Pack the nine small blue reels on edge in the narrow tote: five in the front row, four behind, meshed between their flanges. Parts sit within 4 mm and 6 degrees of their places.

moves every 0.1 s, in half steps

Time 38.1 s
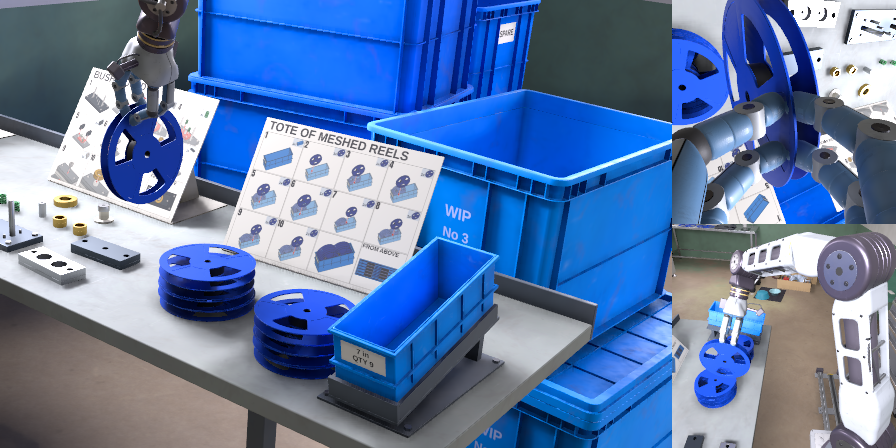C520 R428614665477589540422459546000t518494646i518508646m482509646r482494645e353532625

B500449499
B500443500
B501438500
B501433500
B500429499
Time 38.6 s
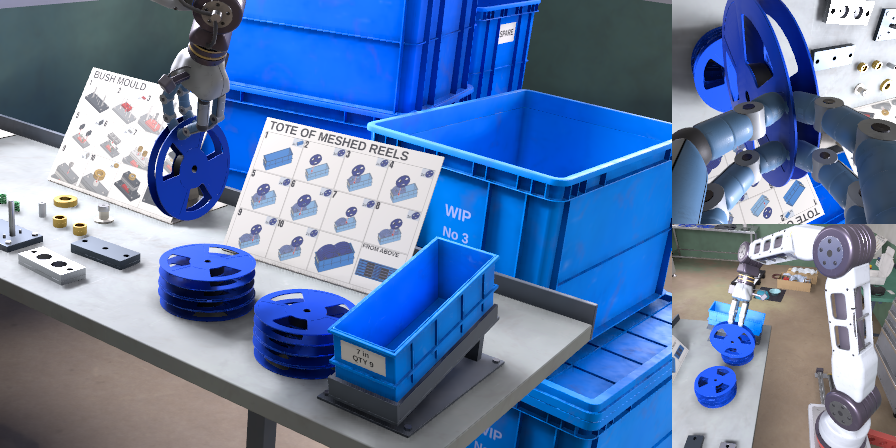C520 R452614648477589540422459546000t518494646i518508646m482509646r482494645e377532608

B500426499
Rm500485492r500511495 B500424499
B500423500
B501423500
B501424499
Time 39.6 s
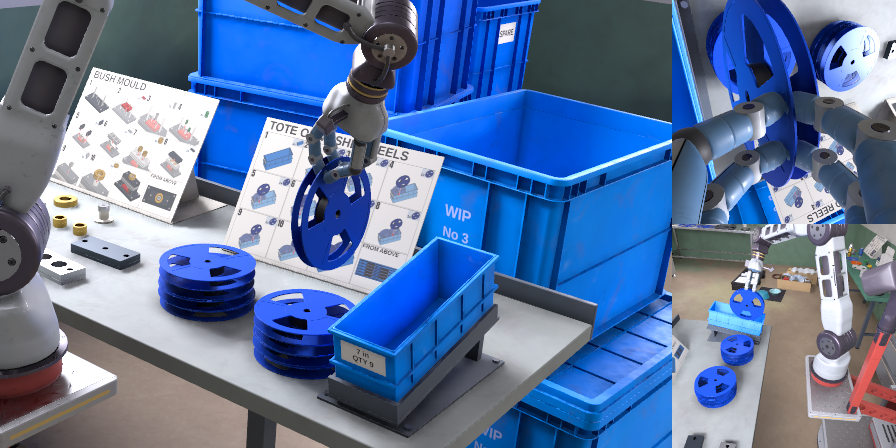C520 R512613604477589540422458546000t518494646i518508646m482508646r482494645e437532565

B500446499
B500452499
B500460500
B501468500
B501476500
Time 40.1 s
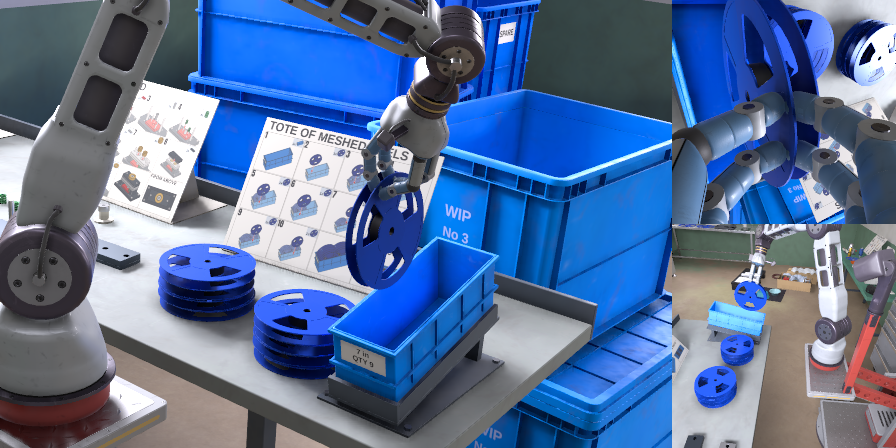C520 R531613590477589540422458547000t518494646i518508646m482508646r482494645e455532552

B500484500
B499492500
hold
hold
R481514520503498504500
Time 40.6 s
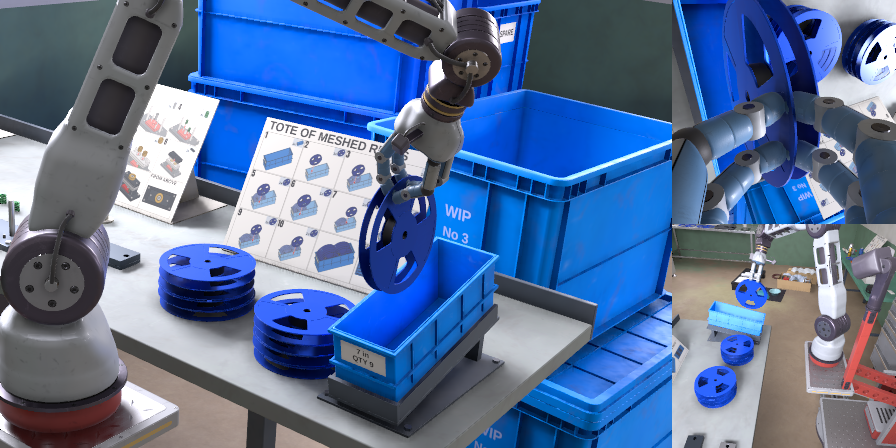C520 R534613588477589540422458547000t518494646i518508646m482508646r482494645e459532549

R467532538507496511500
R473556539507496509500
R495572526
R508586517
R510594517
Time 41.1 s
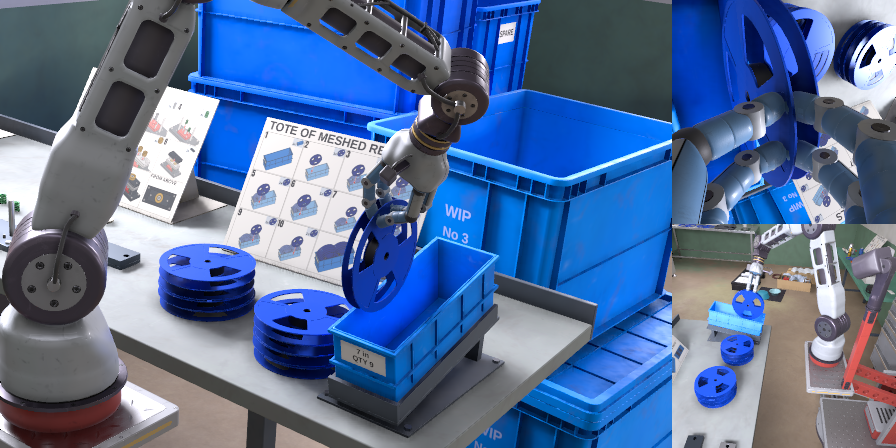C520 R530628595472586543423453543000t518494646i518508646m482508646r482494645e464534552

R508594517
R504590517500500500500
R500578514
R498564512
R497548508
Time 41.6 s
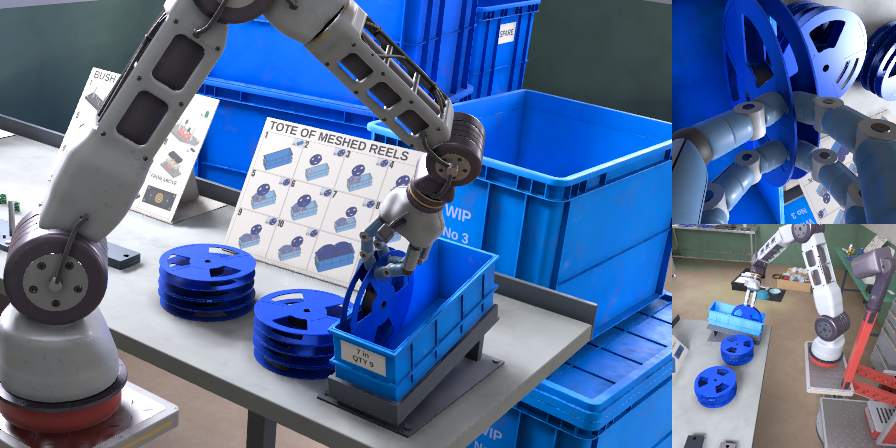C520 R531649599471586543423453543000t518494646i518508646m482508646r482494645e474540555

R497534504500500500500t500506498i500489495m500488495r500508497
R500518500503500504500t500502499i500496498m500496498r500503499
R504508499507498509500t500499500i500501500m500501500r500499500
R507502495510496513500
R507500495514494518500t500499500i500501500m500501500r500499500
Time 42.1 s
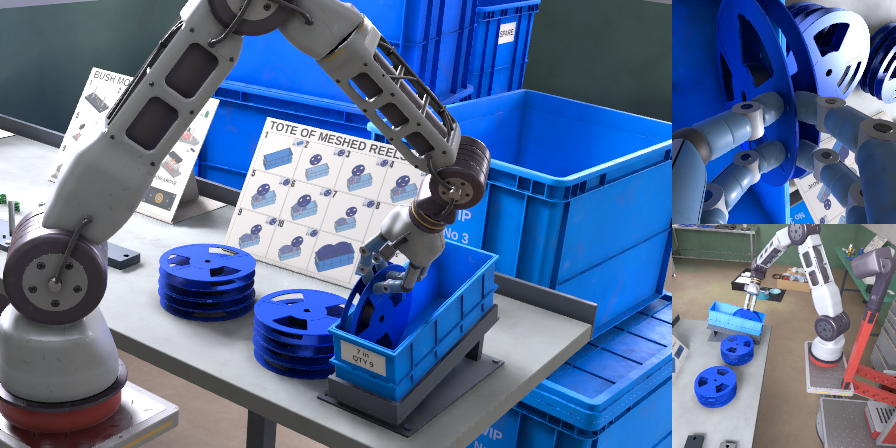C520 R531654599466582545425447540002t518492646i518510646m482510646r482493645e480543555

R505494495514496518500t500499500r500499500
R503490496510496513500t500497500i500502499m500502499r500497500
R500490498505498507500t500492500i500506499m500506499r500492500
Rt500490501i500508500m500508500r500491501
Rt500493501i500506501m500506501r500493501
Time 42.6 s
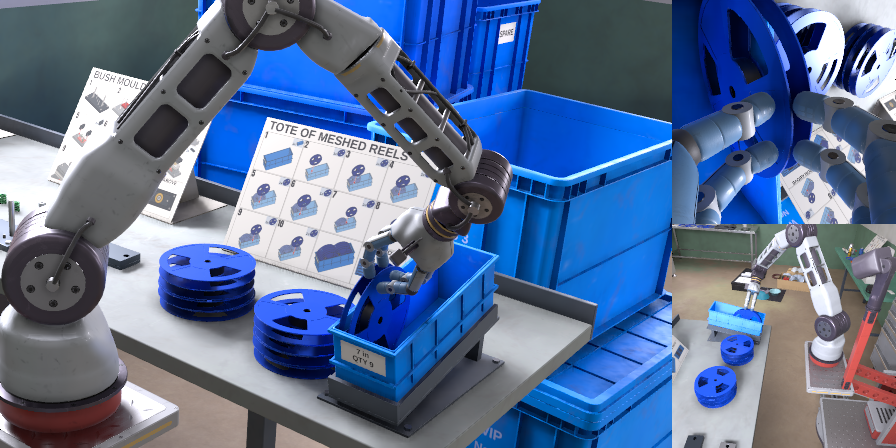C520 R532652599457575550430437534015t518485646i518515645m482515646r482486646e485546554

Rt500498500i500502501m500502501r500497501
hold
R496484497t500501500m500499500
R493456493i500499500
R493440493495502493500
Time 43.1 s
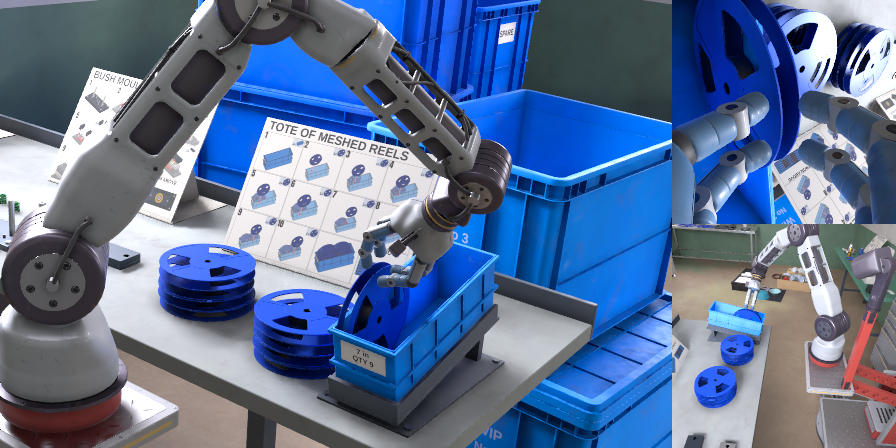C520 R531646598458575550430438534018t518483647i518517646m482517647r482483647e483545554

R496448499488504482500
R497460506481506475500
R499466508480508471500
R499468510478508471500
R499468510478508469500
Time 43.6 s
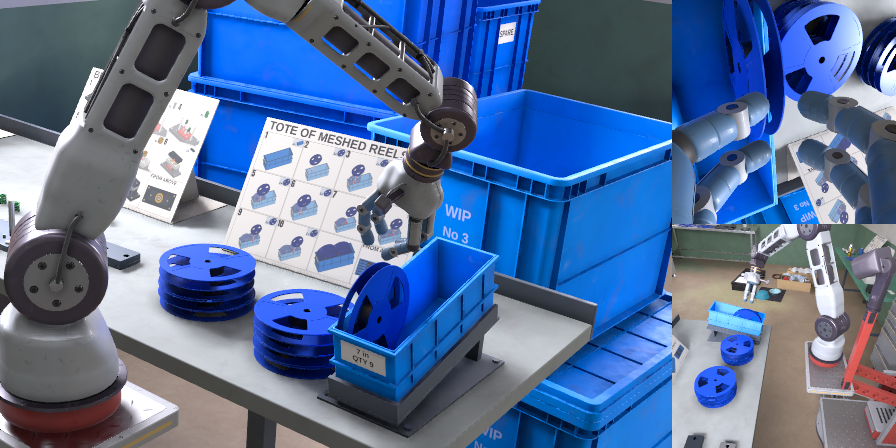C520 R531637599479590538421461547018t518483647i518517646m482517647r482483647e466536554

R499470510478508471500
R499468508478508471500
R499474508483506476500
hold
hold
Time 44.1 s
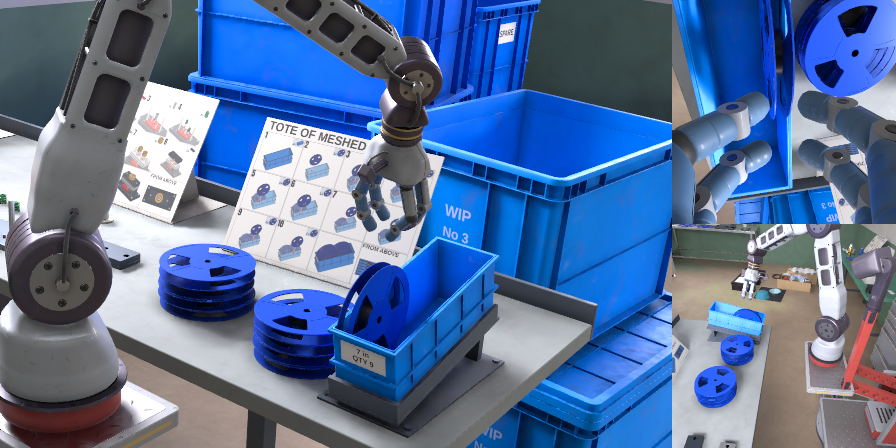C520 R532632600498596527418483555018t518483647i518517646m482517647r482483647e452531554

hold
R500500500
R495500505498500500500
R470506532493502495500
R439510565485506488500
R418514584480508485500
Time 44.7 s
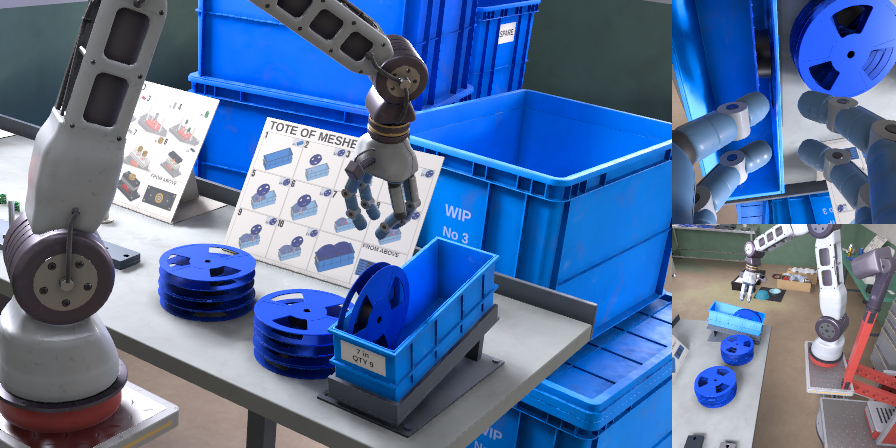C520 R526633606502598522418489557018t518483647i518517646m482517647r482483647e448530556

R414516588480508485500
R414520588480508485500
R414520588480508485500
R416522588480508485500
R416524588480508485500
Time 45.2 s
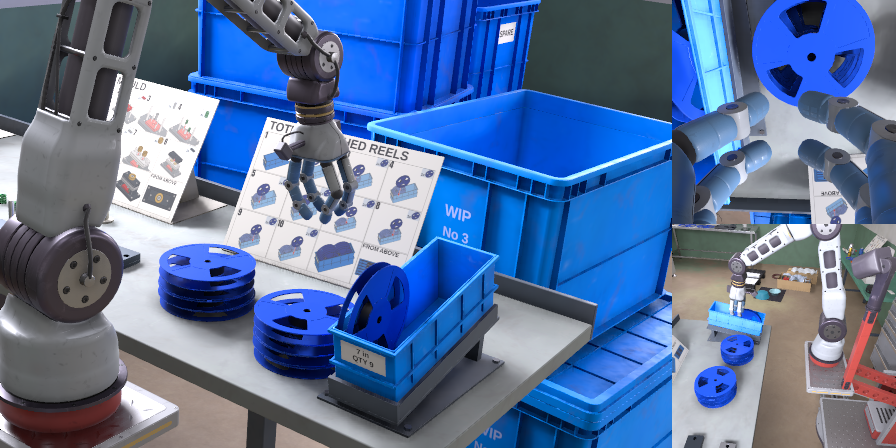C520 R505638627516599503422511562018t518483647i518517646m482517647r482483647e441529563

R416526588480508485500
R416528588480508485500
R416530586482510486500
R416532586482510486500
R416534586480508485500
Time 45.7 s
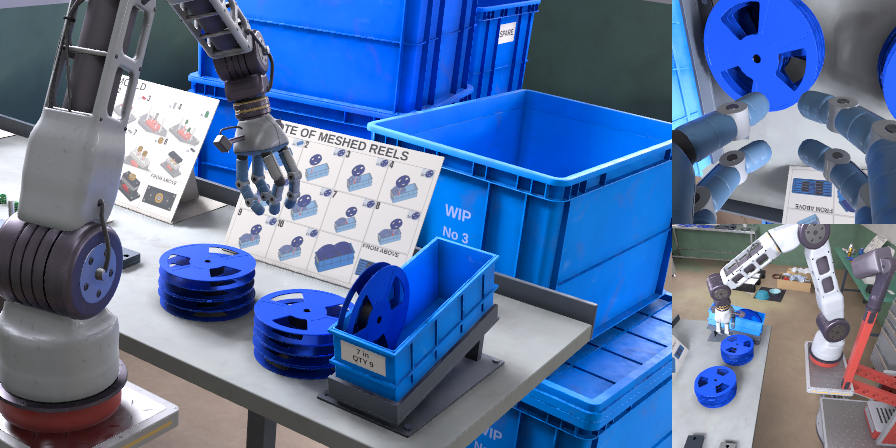C520 R484644649529594484430532564018t518483647i518517646m482517647r482483647e438535583

R416536586480508485500
R418540584480508485500
R418540584479508487500
R418544584479508487500
R419544582480508485500
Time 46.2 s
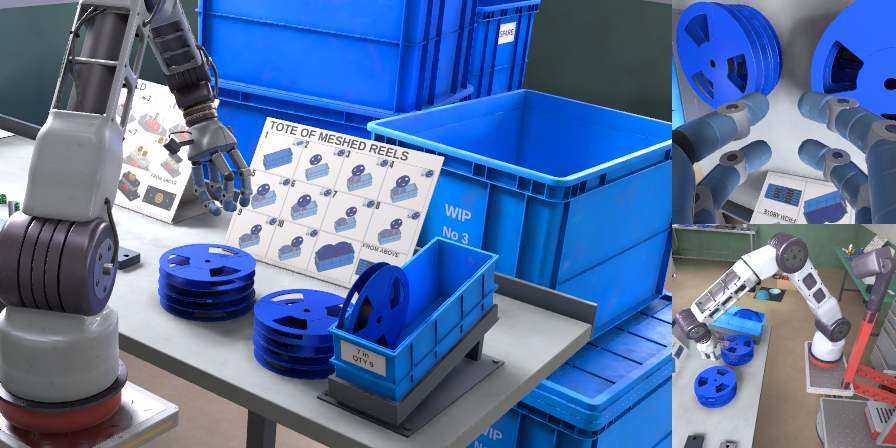C520 R464654669539585465440552561018t518483647i518517646m482517647r482483647e431551611

R421548582480508485500
R423550581480508485500
R428552575482506486500
R437548566483506488500
R460530541489504492500
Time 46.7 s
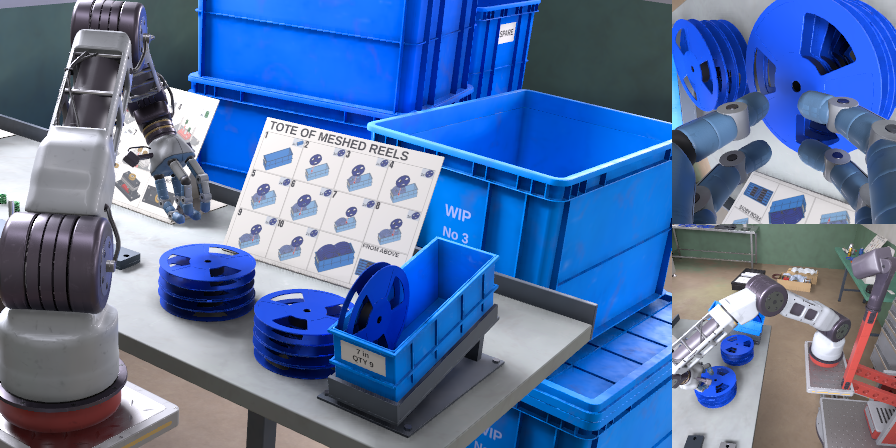C520 R445665688546573449451569554018t518483647i518517646m482517647r482483647e420578635

R484514516
hold
hold
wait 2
R502500500
hold
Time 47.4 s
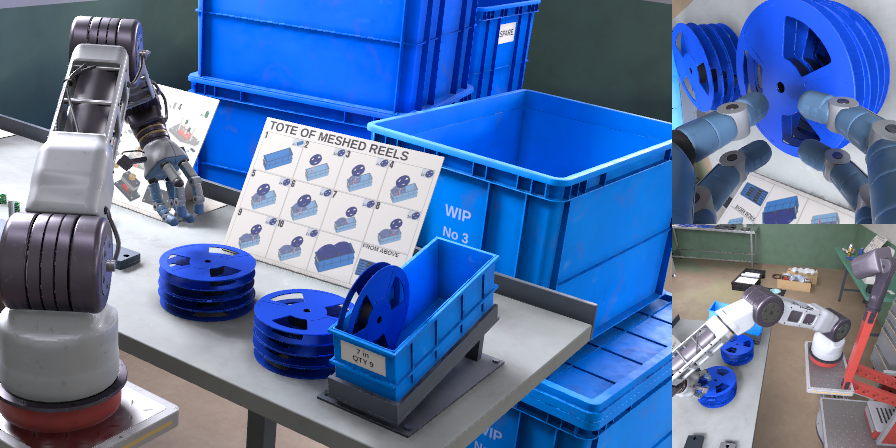C520 R444667690547571447453571553018t518483647i518517646m482517647r482483647e419583638

R502500502
hold
R502500500
hold
hold
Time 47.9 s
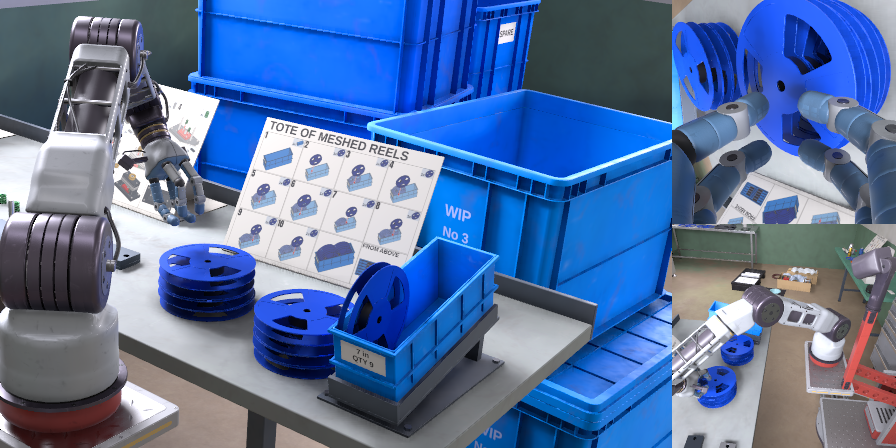C520 R444667690547571447453570553018t518483647i518517646m482517647r482483647e419583638

R493526507
R488552515
R486566516
R489554511
R493544505500498500500
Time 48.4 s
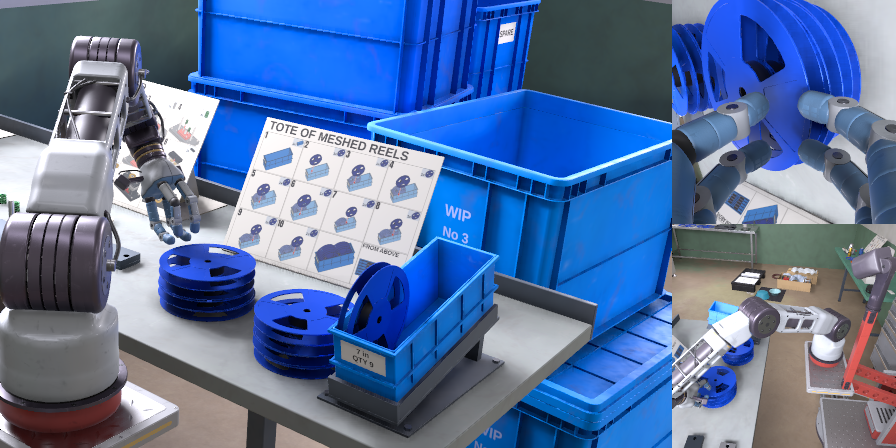C520 R441679693547571447453571553018t518483647i518517646m482517647r482483647e418591642

R498532502
R504524497
R507516491
R511508489
R509502489
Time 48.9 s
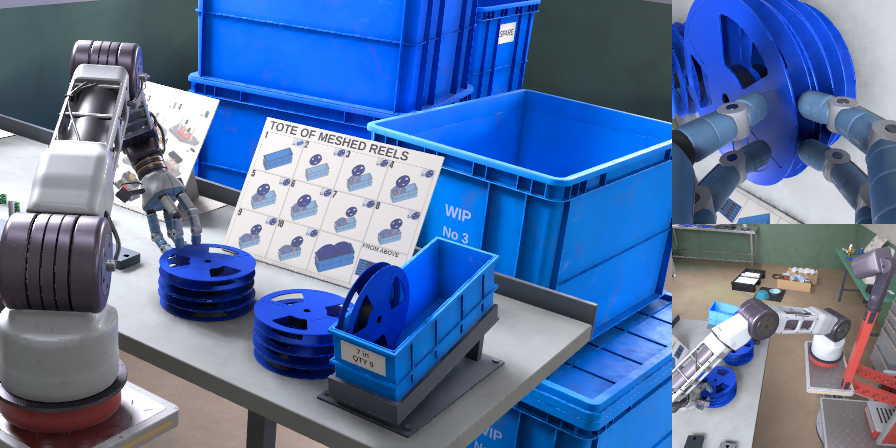C520 R442683692547571447452571552018t518483647i518517646m482517647r482483647e418593642

R509500489
R509500491t500502500i500499500m500498500r500502500
R507500493t500505500i500495500m500495500r500505500
R505500495t500505500
R503498496t500505500i500495500m500495500r500505500
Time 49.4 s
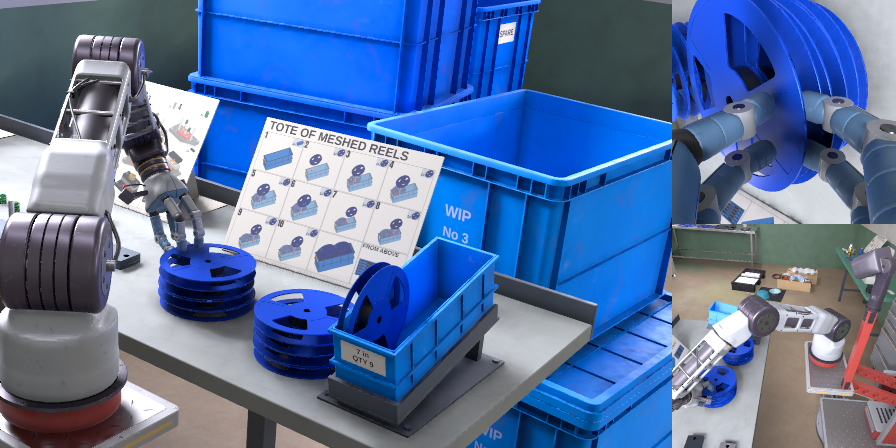C520 R444683690547571447452571552010t518488647i518514647m482514647r482487647e419591642

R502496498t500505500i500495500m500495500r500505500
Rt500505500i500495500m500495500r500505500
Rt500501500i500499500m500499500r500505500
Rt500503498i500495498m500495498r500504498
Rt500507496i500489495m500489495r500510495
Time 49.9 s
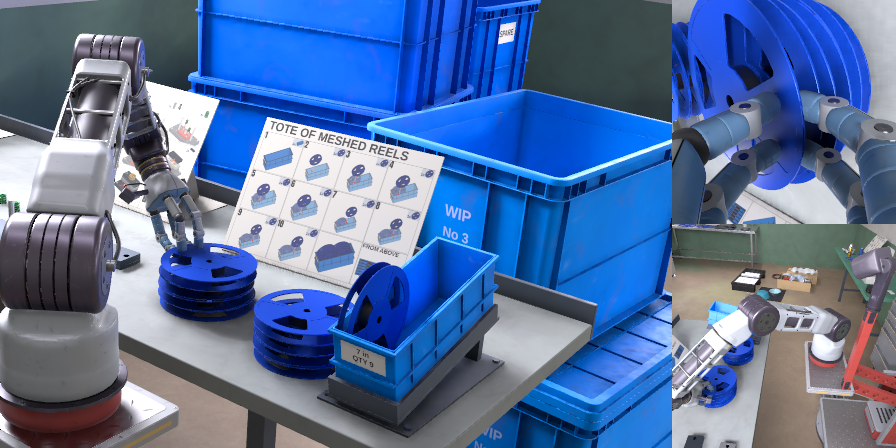C520 R445683690547571447452571552006t518491647i518512647m482512647r482490647e419590641

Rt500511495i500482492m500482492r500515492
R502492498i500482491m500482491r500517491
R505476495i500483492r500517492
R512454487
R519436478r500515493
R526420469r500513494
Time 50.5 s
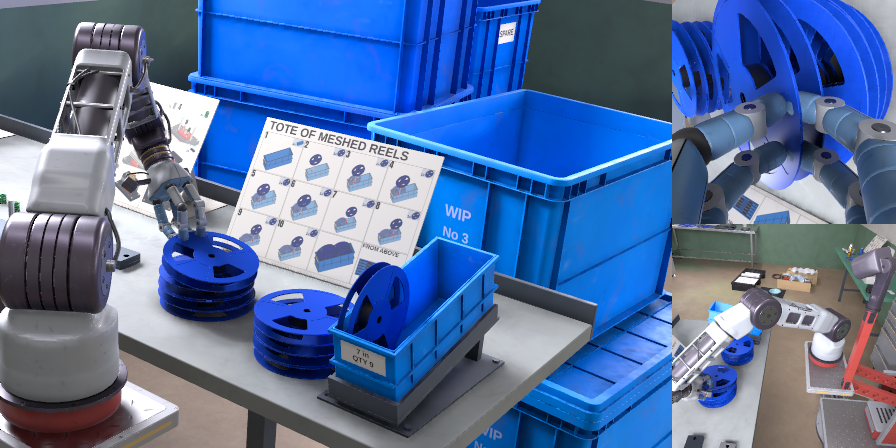C520 R447675687547570447453571552000t518495645i518509646m482509646r482495644e420584638

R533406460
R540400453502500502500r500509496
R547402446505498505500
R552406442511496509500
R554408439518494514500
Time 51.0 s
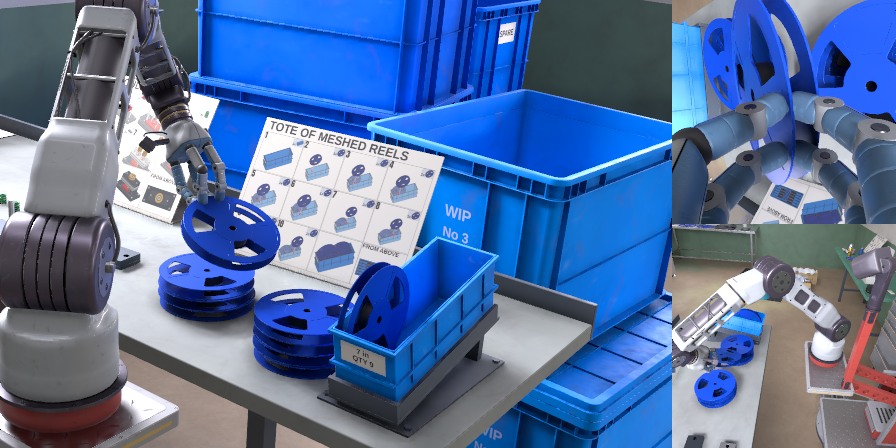C520 R457651675545575451449567554000t518495645i518509646m482509646r482495644e426560622

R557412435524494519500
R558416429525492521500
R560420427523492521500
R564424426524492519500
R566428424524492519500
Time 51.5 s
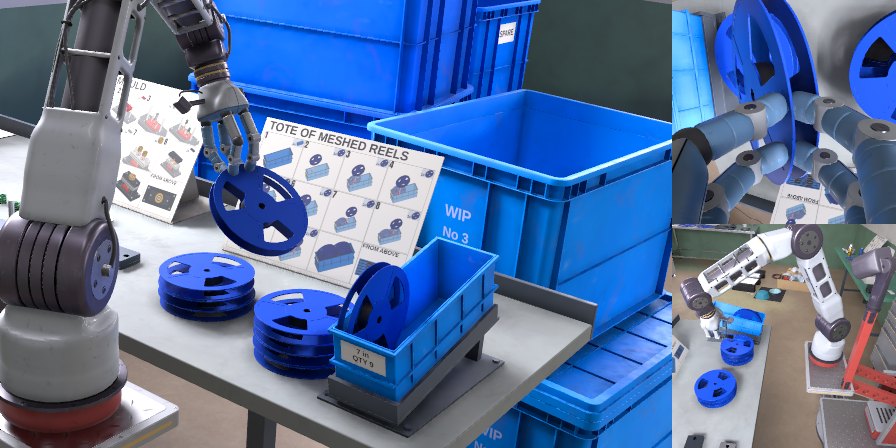C520 R472631658533590471435544562000t518495645i518509646m482509646r482495644e433538591

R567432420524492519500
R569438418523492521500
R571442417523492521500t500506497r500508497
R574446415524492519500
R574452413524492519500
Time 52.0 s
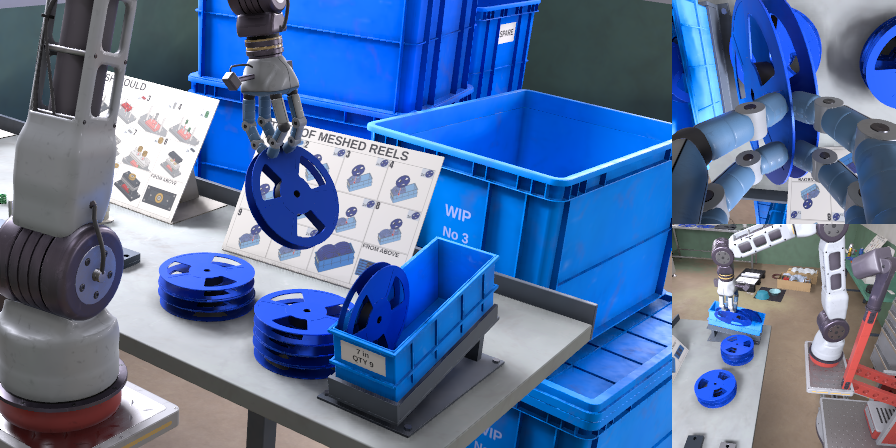C520 R489616638517598493425517564000t518495645i518509646m482509646r482495644e434528563

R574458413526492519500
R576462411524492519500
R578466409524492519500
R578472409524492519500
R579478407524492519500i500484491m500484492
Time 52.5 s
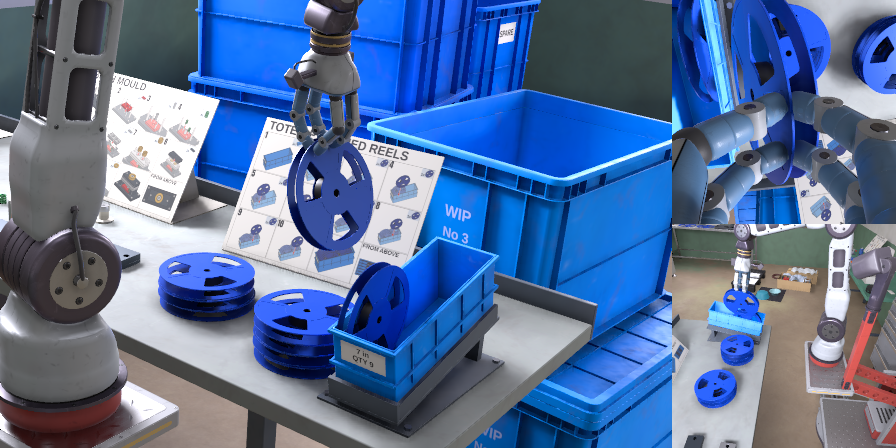C520 R507607616499599516420489559000t518495645i518508646m482508646r482495644e433527551

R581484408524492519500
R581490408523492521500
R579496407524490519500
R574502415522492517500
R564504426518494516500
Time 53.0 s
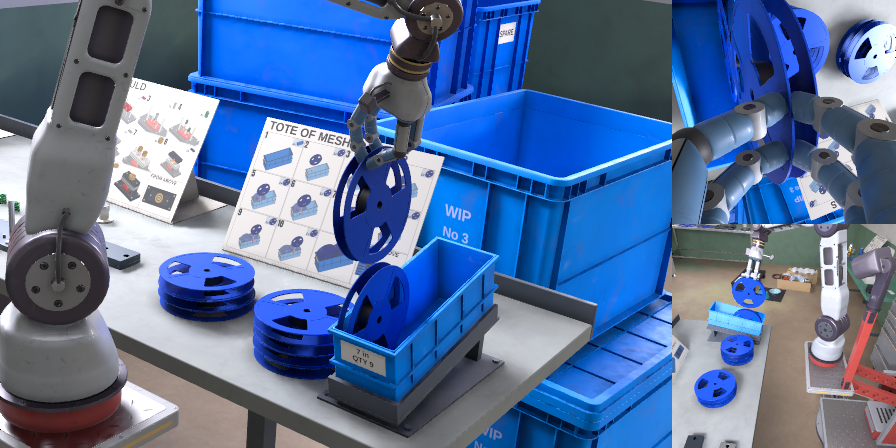C520 R525605596482592534420466550000t518495645i518508646m482508646r482495644e448529550

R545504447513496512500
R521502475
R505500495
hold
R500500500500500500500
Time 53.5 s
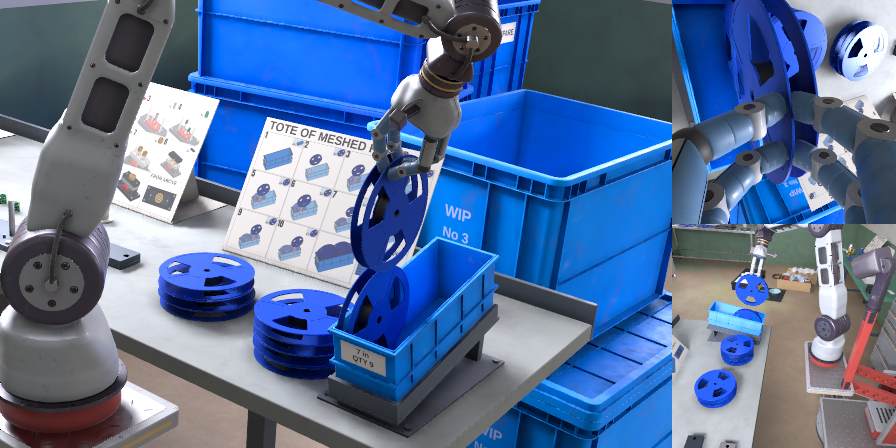C520 R532605588475588541422457545000t518495645i518508646m482508646r482495644e456531548

R500504500r500507497
R501532504498500498500
R505566511497500496500
R506592517
R510602519
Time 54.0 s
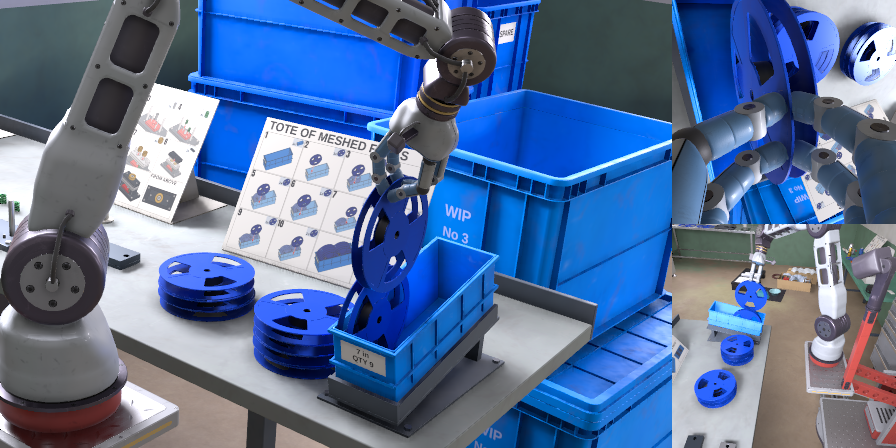C520 R533616589476589539421459545000t518495645i518508646m482508646r482494644e459532550

R512608520
R512608520
R506600519
R502590516
R500574512
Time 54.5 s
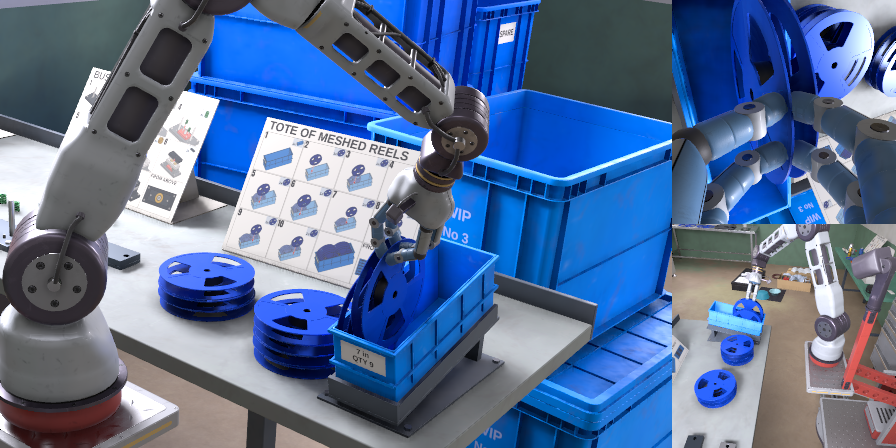C520 R535642594476589539421459545000t518495645i518508646m482508646r482494644e470537553

R501562510
R499546508t500506498i500484491m500484491r500507498
R499534504500500500500t500504499i500488494m500487494r500505499
R502518500503498504500t500501499i500496498m500496498r500502499
R504508499507498509500t500500499i500501500m500501500r500500499
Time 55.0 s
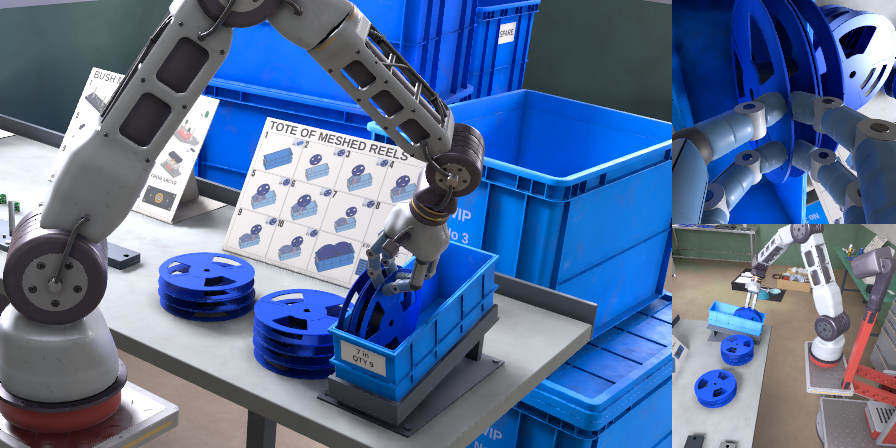C520 R535653596475588540421458545000t518494645i518508646m482508646r482494645e476541555

R508502497510496515500t500499500r500499500
R509500495514496518500i500501499m500501499
R507496495512496518500t500498500i500500499m500500499r500498500
R501488494510496513500t500496500i500502499m500502499r500496500
Rt500492501i500506500m500506500r500492501
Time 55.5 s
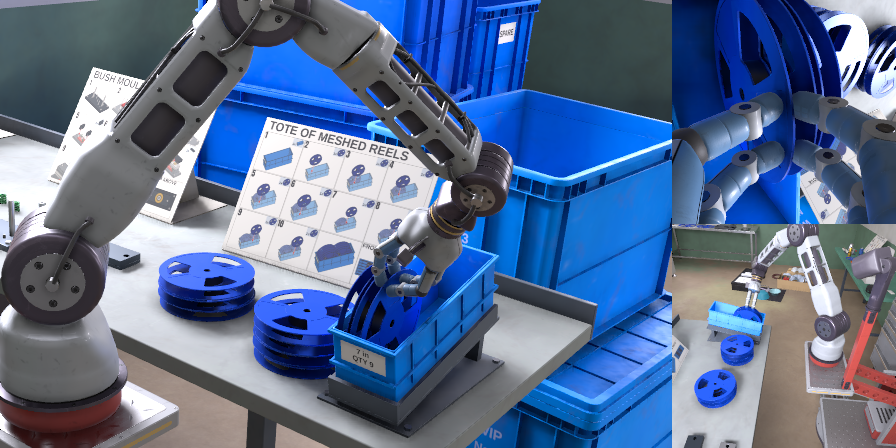C520 R536652595464581546426445538003t518492645i518511646m482511646r482492645e484546553

Rt500491501i500507500m500507500r500490501
Rt500494501i500505501m500505501r500494502
Ri500502501r500497501
hold
R498484498
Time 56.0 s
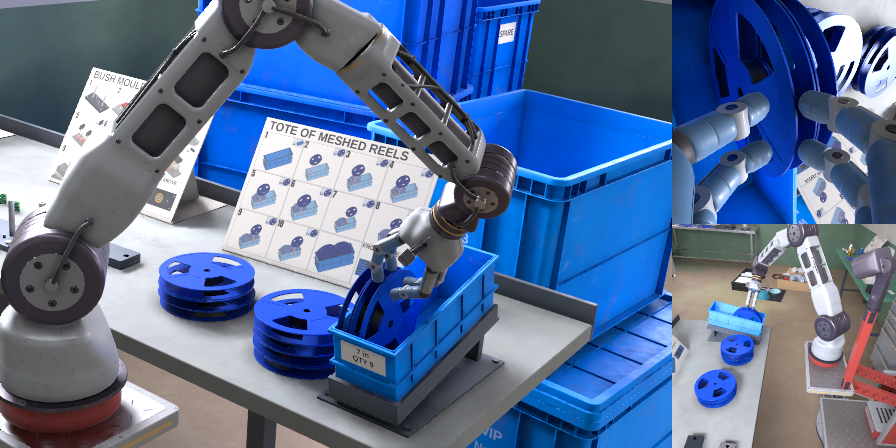C520 R536652595462579547427443537018t518483646i518517647m482517647r482483646e484546553

R493454493
R477444509494502497500
R452462542485506490500
R432484576476510483500
R422492589472510480500
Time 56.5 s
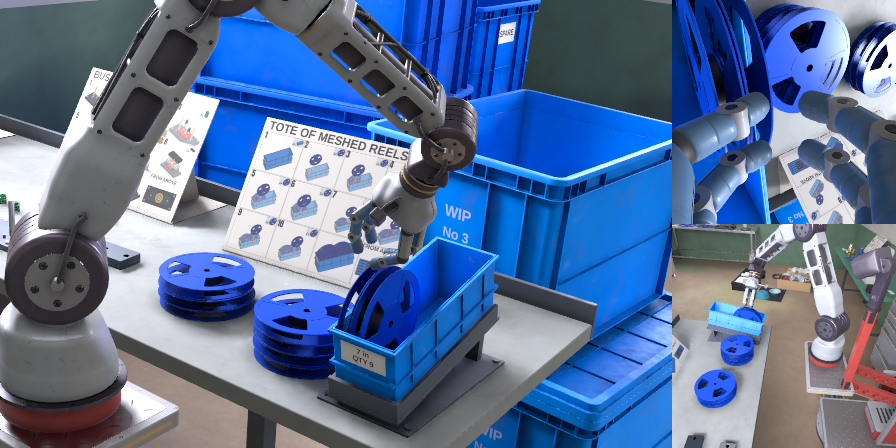C520 R526643604471587539424454546018t518483646i518517647m482517647r482483646e471538556

R420498590472510480500
R420500590473512478500
R418502590473512478500
R420506590473512478500
R420510590474512481500
